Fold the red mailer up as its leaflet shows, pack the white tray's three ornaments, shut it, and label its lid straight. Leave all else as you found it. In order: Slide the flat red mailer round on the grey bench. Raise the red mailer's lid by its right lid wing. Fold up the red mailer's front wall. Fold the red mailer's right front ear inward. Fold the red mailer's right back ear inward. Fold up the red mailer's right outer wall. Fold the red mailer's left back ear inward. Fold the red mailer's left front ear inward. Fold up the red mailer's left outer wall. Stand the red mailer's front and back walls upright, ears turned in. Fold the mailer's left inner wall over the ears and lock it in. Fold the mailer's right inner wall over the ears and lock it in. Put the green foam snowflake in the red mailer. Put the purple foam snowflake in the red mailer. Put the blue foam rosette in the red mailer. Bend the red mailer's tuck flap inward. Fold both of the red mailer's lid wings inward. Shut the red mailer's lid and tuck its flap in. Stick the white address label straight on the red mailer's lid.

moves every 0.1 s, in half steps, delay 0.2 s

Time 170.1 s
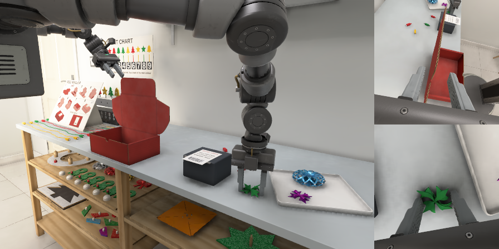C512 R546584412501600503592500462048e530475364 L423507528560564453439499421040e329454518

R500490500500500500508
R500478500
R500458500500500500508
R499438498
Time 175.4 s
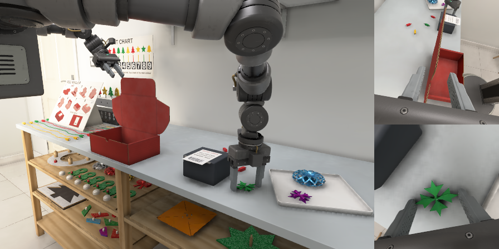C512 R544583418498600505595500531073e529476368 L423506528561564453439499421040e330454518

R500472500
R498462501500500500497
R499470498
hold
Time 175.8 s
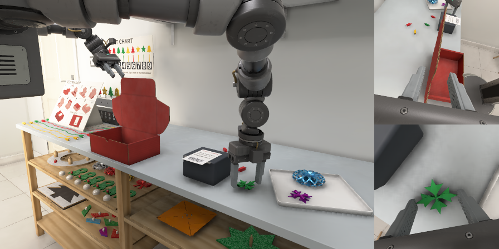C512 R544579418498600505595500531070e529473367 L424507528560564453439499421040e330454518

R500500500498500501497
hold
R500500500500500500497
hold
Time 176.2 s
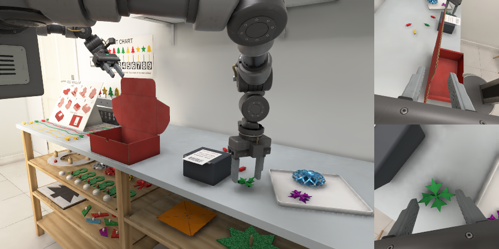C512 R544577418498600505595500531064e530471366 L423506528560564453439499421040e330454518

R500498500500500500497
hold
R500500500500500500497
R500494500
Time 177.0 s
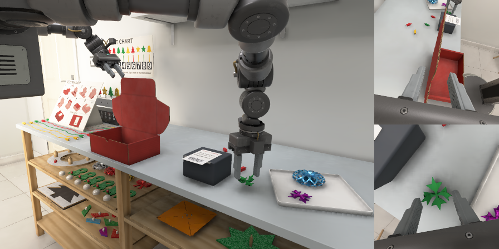C512 R544572418498600505595500531053e530470366 L424507528560564453439499421040e330454518

hold
hold
hold
R500498500
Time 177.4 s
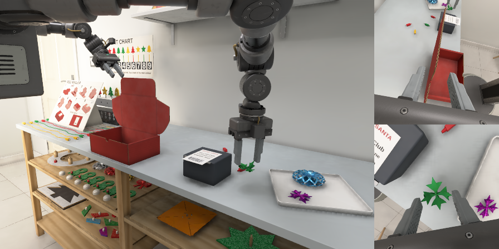C512 R544563418498600505595500531053e530464363 L423506528561564453439499421040e330454518

hold
hold
hold
R498498501
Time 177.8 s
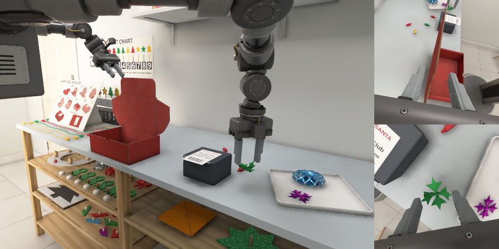C512 R544563418498600505595500531053e530464363 L423506528560564453439499421040e330454518

R485478505
R465458515500502500500
R442458531502506499500
R423472542503510501500
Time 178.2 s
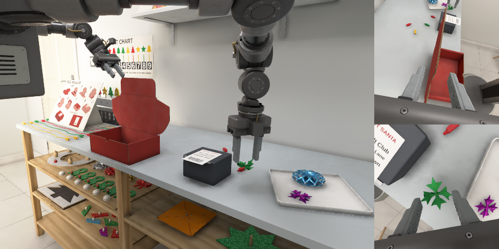C512 R542560419498600505595500531053e530464363 L424507528560564453439499421040e330454518

R412486552503514501500
R406496558503516501500
R406500558503516501500e493500557
R405500556505516502500e487496564
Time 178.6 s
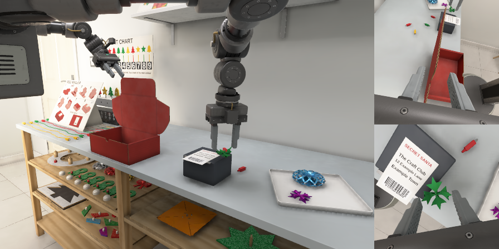C512 R526555428499600507597499523053e530461366 L423506528560564453439499421040e330454518

R405498556504516500500e483500571
R403498557504516500500e481504574
R406498558504516503500e474504579
R406498558504516503500
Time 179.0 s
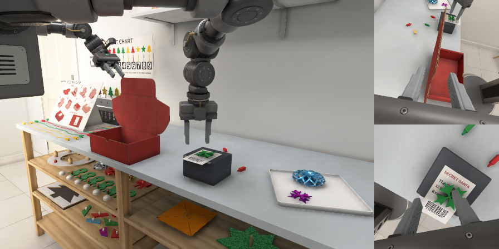C512 R506555440500600510599499512053e527461380 L423507528560564453439499421040e330454518

R403500557504516500500
R403500557504514500500
R405496560504514500500
R408496561503512501500
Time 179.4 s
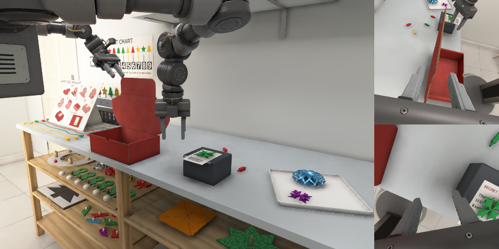C512 R486555452501599513600499500053e521462397 L424507528560564453439499421040e330454518

R408496561503510501500
R409496560503508501500e430500584
R410496562502506499500e424496582
R411496564502506499500e419498576
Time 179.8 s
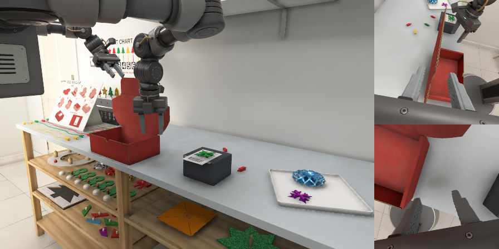C512 R467554465501599514600500492053e510464416 L423507528560564453439499421040e330454518

R408496563503506501500
R409498560503506501500
R411492564502506499500
R410498562502506499500
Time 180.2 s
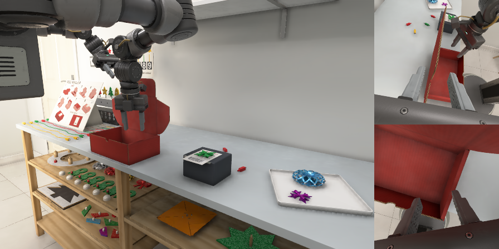C512 R448554478502599515599500487053e493464432 L423507528560564453439499421040e330455518

R408498563503506501500
R412504561503506501500
R429526551502504499500
R450552538502504499500
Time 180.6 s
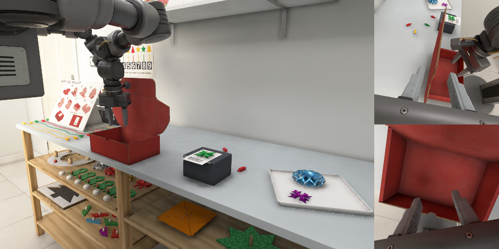C512 R429553492503599516598500482053e474465443 L423506528560564453439499421040e330454518

R475570521
R494578510
R504582503
R504580500
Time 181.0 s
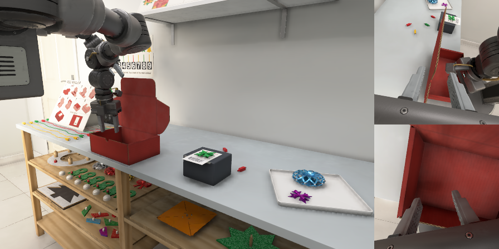C512 R420564499504599516598500480053e458472448 L423507528561564453439499421040e330454518

R503560501
R500538500
R502518499502500499500
hold
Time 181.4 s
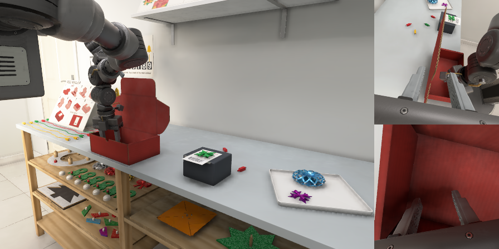C512 R420578499504599516598500480053e455483448 L423507528560564453439499421040e330454518

hold
R500498500
hold
hold
R496456497
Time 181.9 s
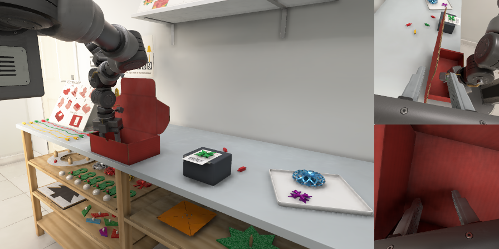C512 R420580499504598517598500480053e455484448 L423506528560564453439499421040e330454518

R496412493e517434507
R498390492
R505396487500500500523
R529418472498504501500
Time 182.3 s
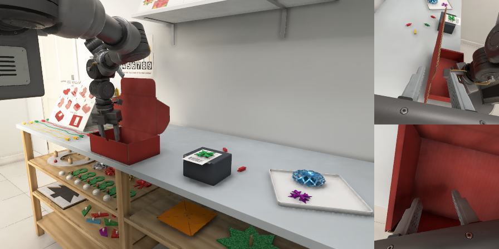C512 R420569498504598518598500480053e457478448 L423507528560564453439499421040e330454518

R559442457498508501500e572446478 Le502500499
R583468446498510501500e587454468
R591484440498510501500e590466460
R592490439498510501500
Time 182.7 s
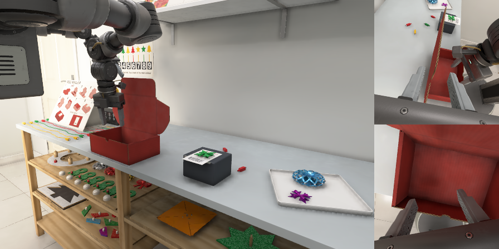C512 R427553492504598518597500477075e467465446 L423507528561564453439499421040e330454518

R592490439496510500500
R592488442497510499500
R592492439498510501500
R591490440498510501500
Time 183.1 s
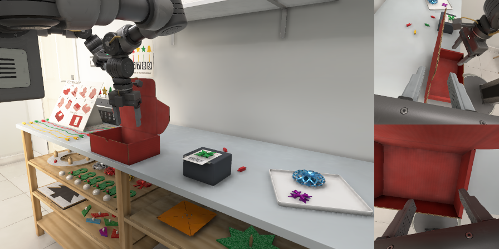C512 R446551480505599516595500470076e486460437 L423506528561564453439499421040e330455518

R592490439498510501500
R590490442498510501500
R590490442497510499500e566488425
R589490441497510499500e561484421
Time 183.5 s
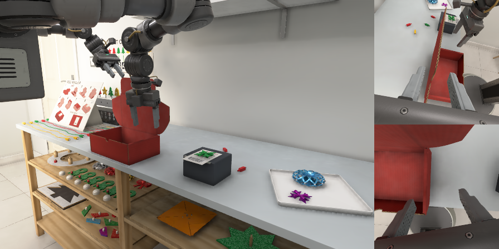C512 R465549467506599515593501463076e503458423 L423506528560564453439499421040e330455518

R589492441498510501500e557488416
R589492441498510501500
R592488442498510501500
R592490442498510501500
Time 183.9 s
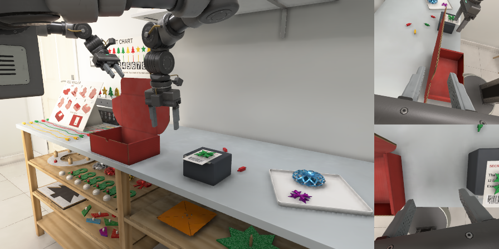C512 R484547455506599514590501456076e516456406 L423507528560564453439499421040e330455518

R592490442500510500500
R590490442499510498500
R583490446497510499500e523496420
R551494464e513494449
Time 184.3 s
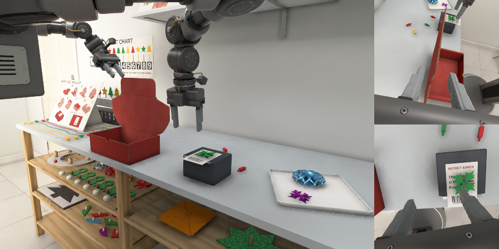C512 R503545442507599513587501450076e525456386 L423507528560564453439499421040e330455518

R520498486e503494483
hold
R497500504500502500500
hold
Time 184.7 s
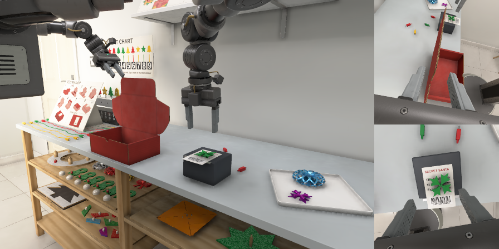C512 R512544436507599512585500447076e528455375 L424506527560564453439499421040e330454518

R501500497
R501500497500496500508
R502506499497484499500
R503512501497470499500
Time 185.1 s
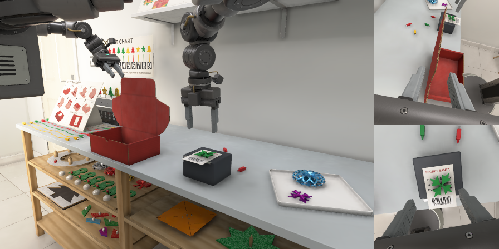C512 R512544436507599512584500446076e528455375 L423506528561564453439499421040e330455518

R504514500496462500500
R505514497496460502500
R505514497496460502500
R505514497496462500500
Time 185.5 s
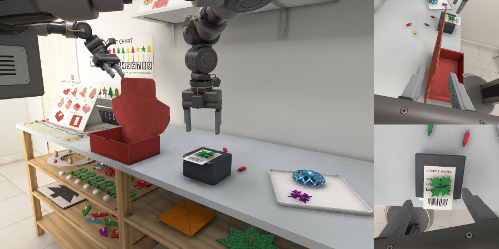C512 R513546436505599510594499466084e528456375 L423507528560564453439499421040e330455518

R504514500496462500500
R504516500496462500500
R504518498496460500500
R505522497496462502500
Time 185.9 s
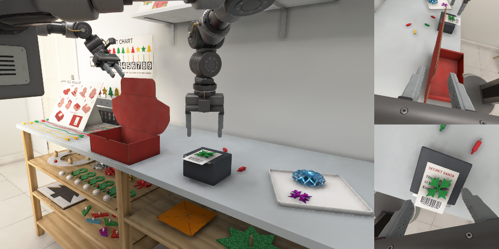C512 R514549436501600508600499494084e528457376 L423506528560564453439499421040e330455518

R505540497496466502500e499512512
R504556498498472501500
R502556499499484498500
R500542500
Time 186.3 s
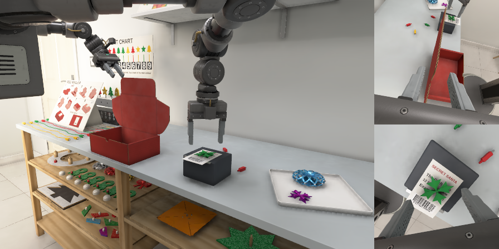C512 R515556435499600505598500520084e528459378 L423506528560564453439499421040e330454518

R500522500
hold
hold
hold
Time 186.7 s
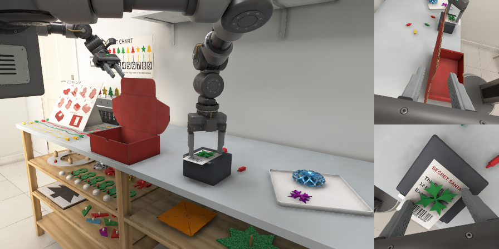C512 R515564435499600505597499524084e527464380 L423507528560564453439499421040e330454518

R498504501
R497506504499500503497
hold
hold
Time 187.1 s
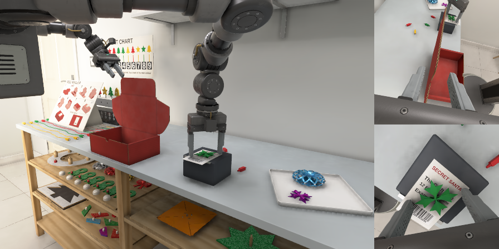C512 R515564435499600505597500524084e527464380 L423507528560564453439499421040e330454518

R499500498502500499497
hold
R500500500500502500497
hold
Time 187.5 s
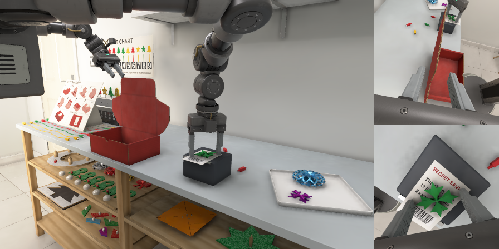C512 R515564436498600505597500524078e527465380 L423507528560564453439499421040e330454518

R500500500500500500497
hold
R500500500500500500497
hold
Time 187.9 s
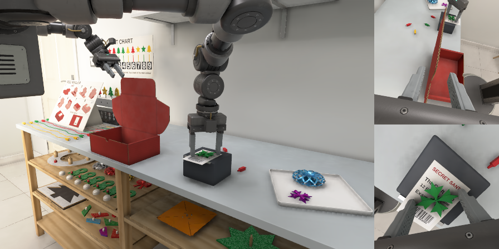C512 R515564436498600505597500524073e527465380 L423507528560564453439499421040e330454518

hold
R500500500
R496480500
R487462502
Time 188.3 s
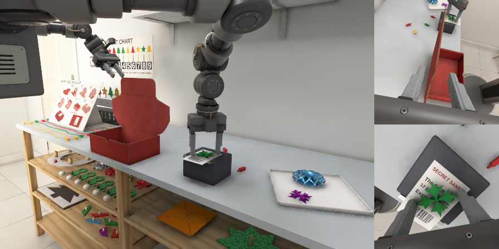C512 R515564436498600505597500524072e527465380 L423506528561564453439499421040e330454518

R458460514502500499497
R427472529503500501500
R406484540505500502500e481488556
R399492548505500502497e478494564
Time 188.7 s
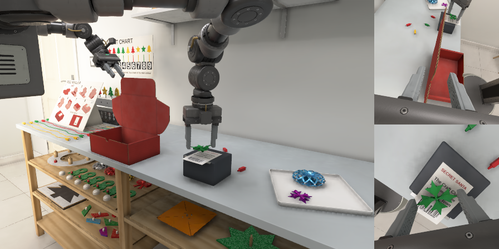C512 R509558438499600506597500524068e527462381 L424506527560564453439499421040e330454518

R398496550e471500577
R398498555503500501500e462506586
R423498547503500501500
R462500523
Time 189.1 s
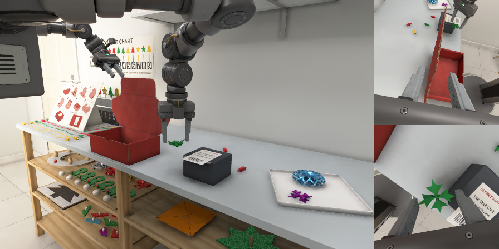C512 R488556448498600509597500524064e523461394 L423506528560564453439499421040e330454518

hold
hold
R501500497
hold
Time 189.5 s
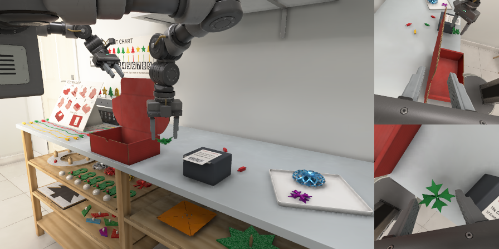C512 R481556452498599510597500524064e518461403 L423507528561564453439499421040e330454518

hold
R494500505
R469500524 L501498497
R440500545503500501500
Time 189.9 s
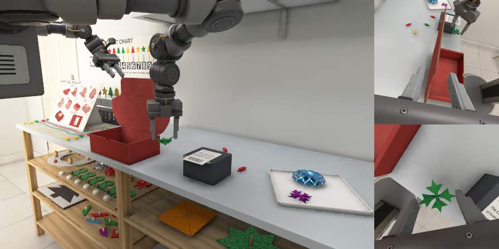C512 R481556452497599510597500524064e518461403 L423507528561564453439499421040e330454518

R420500559 L499498498
R416500561503500501500
R414500565504500500500
R414502565
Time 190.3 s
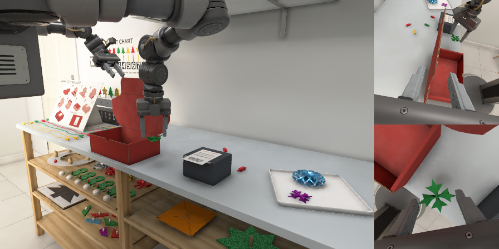C512 R469556462497599511597500524064e512462413 L424506527560564453439499421040e330454518

R411504568e419506576
R416512566e420508568
R441544547
R470578526
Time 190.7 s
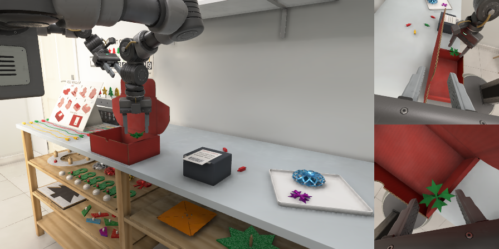C512 R450557476497599513597500524064e497464429 L424506527560564453439499421040e330454518

R492600506
R504598500500498500500
R505576497
R502548499
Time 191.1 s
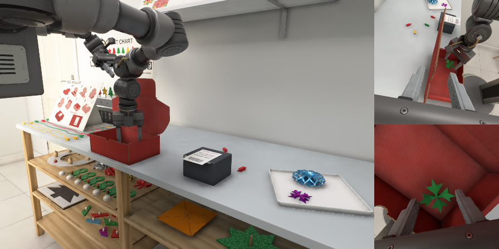C512 R444573481497599512597500524064e487474436 L423506527561564453439499421040e329454518

R500522500
R501510497
hold
hold
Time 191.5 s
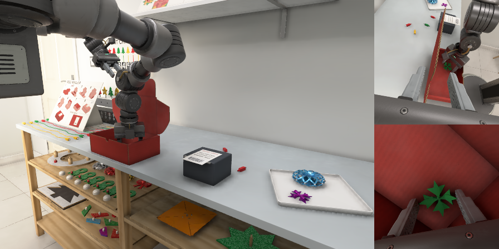C512 R444582481497599512597500525064e485482436 L423506527561564453439499421040e330454518

hold
hold
R500500500500500500511
hold
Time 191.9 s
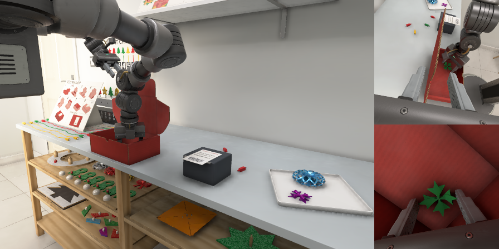C512 R445582481497599512597500525064e485482436 L423506527560564453439499421040e330454518

hold
hold
hold
hold
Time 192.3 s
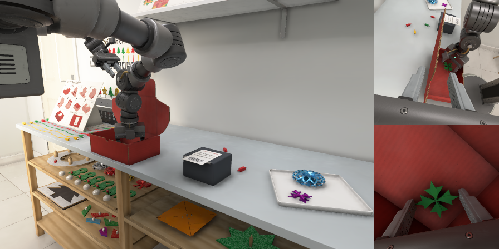C512 R445582481497599512597500525075e485482436 L423506527560564453439499421040e330454518

R499474498
R499432498503500501500
R500398500
R501388497504502500500e520416495
